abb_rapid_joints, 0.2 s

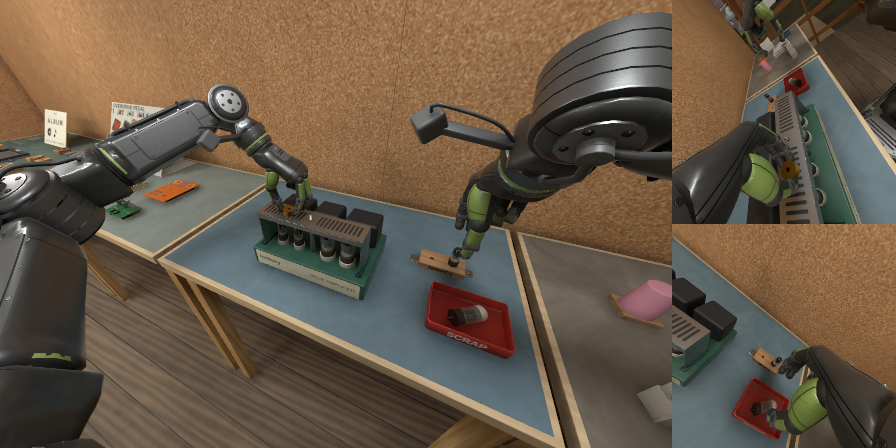R joints 124 36 -85 117 -91 100 -91, 409 -108 229, -1 0 -100, 98 -18 -1, 53, tips 15 13 124, 24 80 125, 7 81 125, -10 41 66, -21 39 59. L joints 107 50 -88 79 127 -84 -52, 497 223 173, 1 1 -100, -8 100 1, 20, tips 14 -23 124, 24 -57 125, 6 -57 125, -10 -43 56, -22 -42 51. Torso joints 323. Camera 107 22 446, 78 19 -60, 24 -97 0
T_ROB_R: MoveAbsJ [123.5,35.9,-85.0,117.2,-91.4,100.4,-90.8], vmax, fine, tool0;
T_ROB_R: g_MoveTo 52.7;
T_ROB_R: Set_thumb [15.0,12.9,124.2];
T_ROB_R: Set_index [23.7,80.4,125.1];
T_ROB_R: Set_middle [6.8,80.6,124.8];
T_ROB_R: Set_ring [-9.9,40.6,65.6];
T_ROB_R: Set_little [-21.3,38.9,59.3];
T_ROB_L: MoveAbsJ [106.6,50.2,-87.8,79.4,126.8,-84.0,-52.2], vmax, fine, tool0;
T_ROB_L: g_MoveTo 19.8;
T_ROB_L: Set_thumb [14.4,-22.7,124.5];
T_ROB_L: Set_index [23.9,-57.5,125.1];
T_ROB_L: Set_middle [6.4,-57.4,125.1];
T_ROB_L: Set_ring [-10.4,-42.7,56.0];
T_ROB_L: Set_little [-21.8,-41.8,50.7];
Set_torso [322.8];

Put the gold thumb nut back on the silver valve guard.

T_ROB_R: Set_thumb [15.1,12.6,124.2];
T_ROB_R: Set_index [23.6,80.5,125.1];
T_ROB_R: Set_middle [6.7,81.6,124.7];
T_ROB_R: Set_ring [-10.0,40.5,65.7];
T_ROB_R: Set_little [-21.0,38.9,59.1];
T_ROB_L: MoveAbsJ [106.7,50.1,-87.7,79.1,126.9,-84.3,-52.2], vmax, fine, tool0;
T_ROB_L: g_MoveTo 6.2;
T_ROB_L: Set_thumb [14.9,-24.6,124.0];
T_ROB_L: Set_index [23.4,-56.5,124.6];
T_ROB_L: Set_middle [6.5,-56.9,124.6];
T_ROB_L: Set_ring [-10.7,-43.0,56.0];
T_ROB_L: Set_little [-21.4,-41.8,50.6];
